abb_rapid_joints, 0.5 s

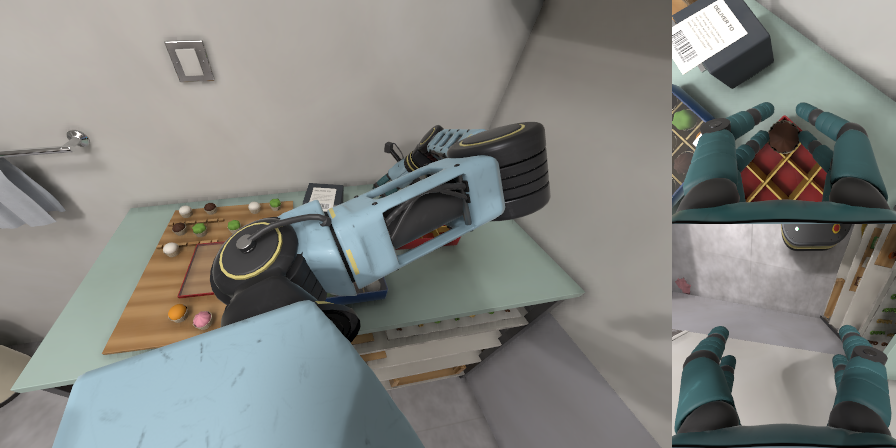R joints 112 47 -97 96 -74 98 140, 484 -205 244, 0 0 -100, 0 100 0, 112, tips 19 -66 131, 19 66 131, -19 66 131, -19 -66 131. L joints 105 -4 119 78 33 51 -20, 428 598 111, -26 49 -83, 89 46 0, 21, tips 19 20 129, 19 -18 129, -19 -25 131, -19 25 131. Torso joints 675. Base. Head 70 44. Camera 83 77 559, 25 67 -70, 94 -35 0
T_ROB_R: MoveAbsJ [111.8,46.6,-96.7,96.0,-74.2,97.5,139.6], vmax, fine, tool0;
T_ROB_R: g_MoveTo 111.7;
T_ROB_R: Set_thumb [18.6,-65.8,131.2];
T_ROB_R: Set_index [18.6,65.7,131.2];
T_ROB_R: Set_middle [-18.6,65.7,131.2];
T_ROB_R: Set_ring [-18.6,-65.7,131.2];
T_ROB_L: MoveAbsJ [105.5,-3.8,119.1,77.7,33.0,50.7,-19.7], vmax, fine, tool0;
T_ROB_L: g_MoveTo 21.2;
T_ROB_L: Set_thumb [18.6,19.6,129.4];
T_ROB_L: Set_index [18.6,-17.8,129.1];
T_ROB_L: Set_middle [-18.6,-24.7,131.1];
T_ROB_L: Set_ring [-18.6,24.8,131.2];
Set_torso [675.0];
Set_base [0.0,0.0,0.0];
Set_head [69.6,44.2];

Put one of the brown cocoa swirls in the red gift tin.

T_ROB_R: MoveAbsJ [111.9,46.6,-96.7,96.1,-74.1,97.6,139.7], vmax, fine, tool0;
T_ROB_L: MoveAbsJ [99.6,-3.7,121.0,64.8,32.1,53.7,-14.7], vmax, fine, tool0;
T_ROB_L: Set_thumb [18.6,19.7,129.3];
T_ROB_L: Set_index [18.6,-17.9,129.1];
T_ROB_L: Set_middle [-18.6,-15.8,128.5];
T_ROB_L: Set_ring [-18.6,15.7,128.7];
Set_base [0.1,0.0,0.0];
Set_head [69.5,44.2];
